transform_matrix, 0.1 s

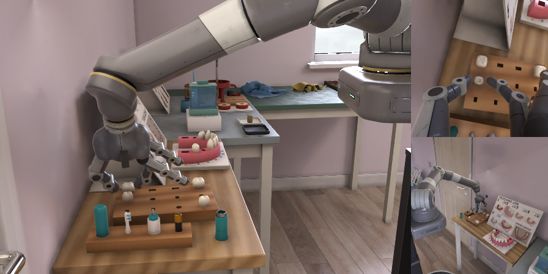R 660 159 73, 11 -46 -88, -95 -32 5, 30, tips 0 -28 176, 30 124 157, 0 26 178, -30 125 157. Base. Camera 410 1018 435, 8 -96 -28, -100 -8 -2
matrix: 0.306 -0.945 0.110 0.660 -0.830 -0.322 -0.455 0.159 0.466 0.048 -0.883 0.073; gripper: 0.030; thumb: 0.000 -0.028 0.176; index: 0.030 0.124 0.157; middle: 0.000 0.026 0.178; ring: -0.030 0.125 0.157
base: 0.000 0.000 0.000

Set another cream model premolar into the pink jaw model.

matrix: 0.306 -0.945 0.112 0.660 -0.831 -0.323 -0.454 0.159 0.465 0.046 -0.884 0.059
